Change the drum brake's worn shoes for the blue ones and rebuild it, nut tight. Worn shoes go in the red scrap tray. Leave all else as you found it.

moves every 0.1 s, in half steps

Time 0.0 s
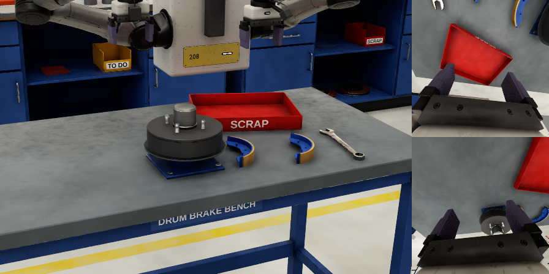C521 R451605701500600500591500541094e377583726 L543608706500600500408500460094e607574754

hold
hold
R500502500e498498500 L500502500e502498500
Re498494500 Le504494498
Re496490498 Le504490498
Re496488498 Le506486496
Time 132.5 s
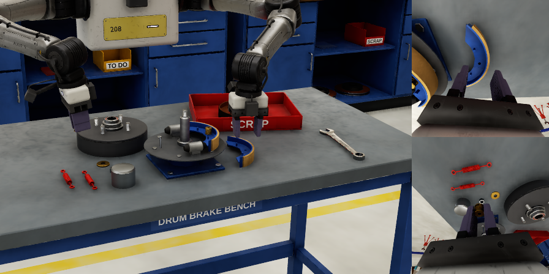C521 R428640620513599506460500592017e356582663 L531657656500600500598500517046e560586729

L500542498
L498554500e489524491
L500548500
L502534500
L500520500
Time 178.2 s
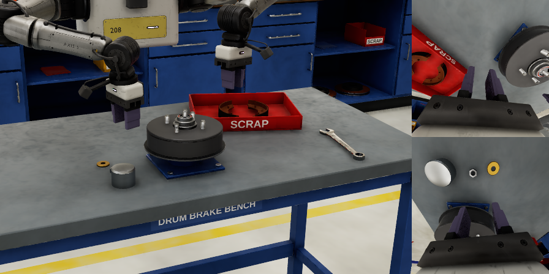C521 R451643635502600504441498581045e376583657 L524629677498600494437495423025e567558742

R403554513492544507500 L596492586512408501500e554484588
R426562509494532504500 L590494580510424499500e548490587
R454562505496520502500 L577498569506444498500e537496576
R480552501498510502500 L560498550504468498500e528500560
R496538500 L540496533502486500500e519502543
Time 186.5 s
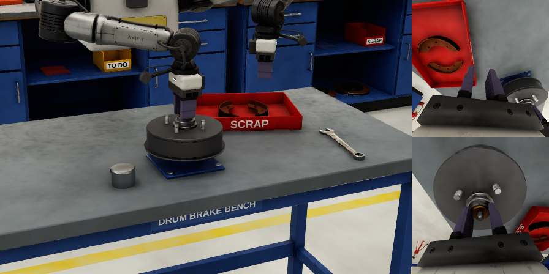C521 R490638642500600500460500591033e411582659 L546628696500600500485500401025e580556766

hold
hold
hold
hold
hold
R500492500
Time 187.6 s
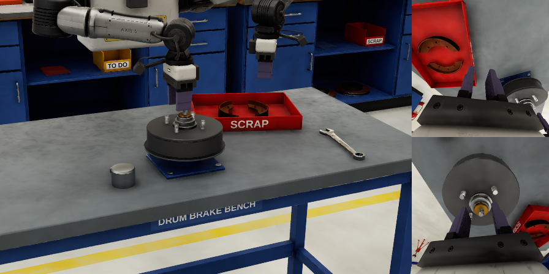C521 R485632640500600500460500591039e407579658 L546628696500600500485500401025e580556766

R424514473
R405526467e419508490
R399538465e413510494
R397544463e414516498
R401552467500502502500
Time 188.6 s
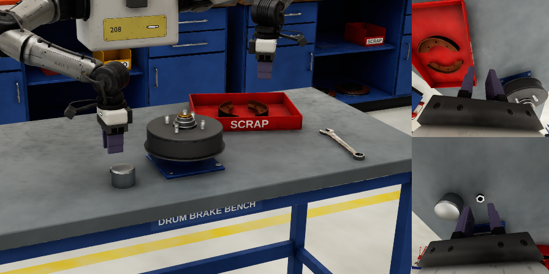C521 R446657626500600500460500592030e373590658 L546628696500600500485500401025e580556766

R498530500e504508500
R502514500
hold
hold
hold
hold
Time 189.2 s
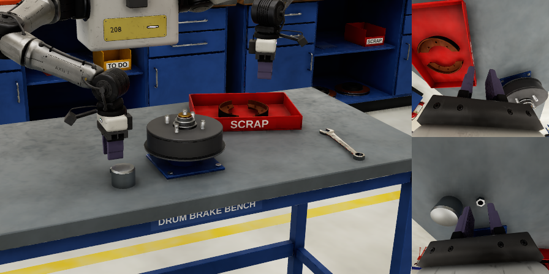C521 R446660626500600500460500592030e374592658 L546628696500600500485500401025e580556766

R500518500
R500538500
R500548502
R500542502
R500532500
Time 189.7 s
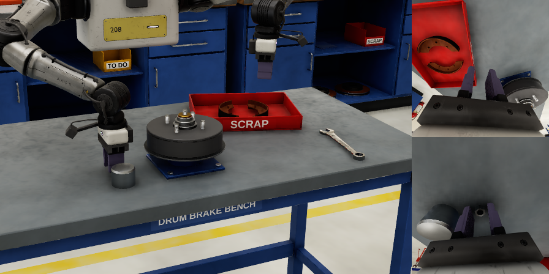C521 R446669626500600500460500592030e376596658 L546628696500600500485500401025e580556766

R500518498
hold
R500502500
R500500500500498500470
hold
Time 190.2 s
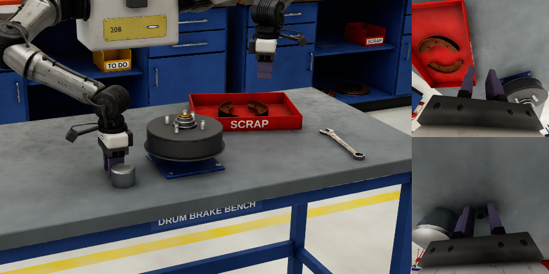C521 R446671626500600500460500591030e376598658 L546628696500600500485500401025e580556766

hold
hold
hold
hold
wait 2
R500480500
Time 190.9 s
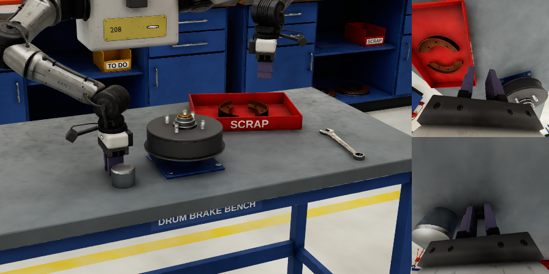C521 R446671626500600500460500591018e376598658 L546628696500600500485500401025e580556766

R502456502
R512428503500490500500e498462496
R523414506500476500500e504452496
R541404513500458500500e520450495
R556404520500444500500e534456494
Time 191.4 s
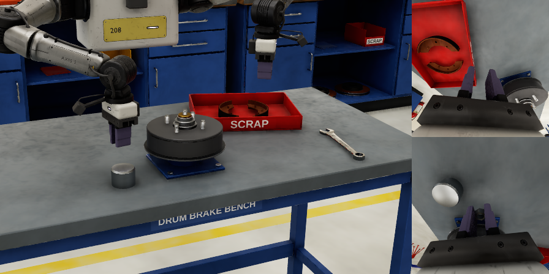C521 R452650628500600500441500580018e377588657 L545627696500600500485500401025e580556766

R570408525500434500500e548456495 Le500500498
R578416529500428500500e562462496
R582422530502422500500e568464499
R588428530500418500500e576466503
R588440532500416500500e579474507
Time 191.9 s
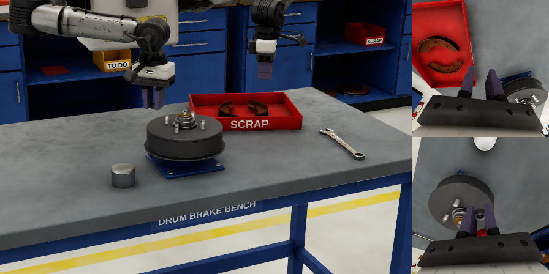C521 R474629636500600500403500523018e393578657 L546628696500600500485500401025e580556766

R588448532500416500500e579476511
R576466527500424500500
R562482522500436498500
R537506513500460498500
R519524507500480500500
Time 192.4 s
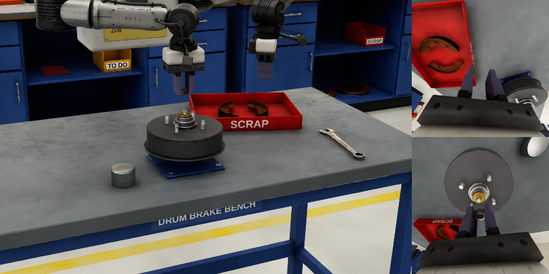C521 R490624641500600500405500469018e409576659 L546628696500600500485500401025e580556766

R506534502
R502532502
R498522500
hold
hold
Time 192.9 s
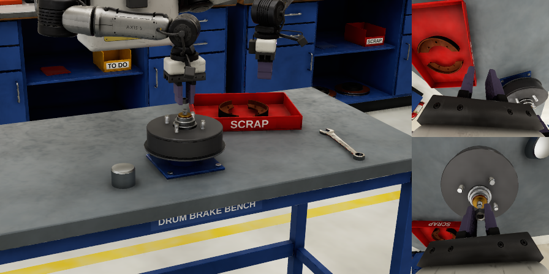C521 R490630642500600500405500467018e410579659 L546628696500600500485500401025e580556766

hold
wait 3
R502502500
R502506500
R502510500
R502512500
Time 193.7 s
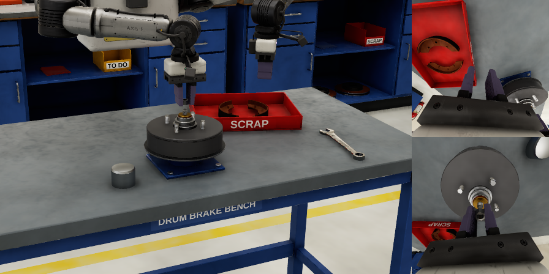C521 R490631642500600500405500467018e411580659 L546628696500600500485500401025e580556766

R502512500
R500512500
R500510498
R500510498
R500510500
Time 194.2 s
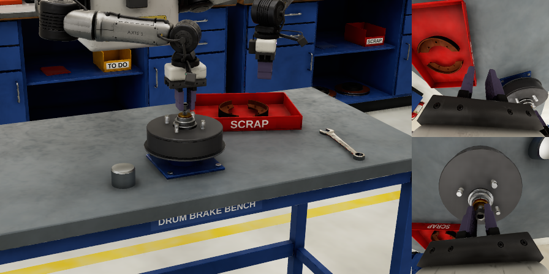C521 R490634641500600500405500467018e411582659 L546628696500600500485500401025e580556766

R500510500
R500510500
R500510500
hold
R500500500
hold
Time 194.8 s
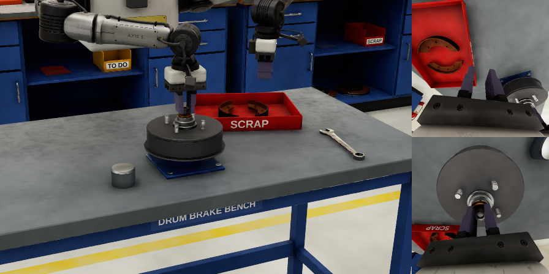C521 R490636641500600500405500467018e411583659 L546628696500600500485500401025e580556766

hold
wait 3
R500500500500528500500
R500500500500560500500
R500500500500588500500
R500500500500604500500e502496500
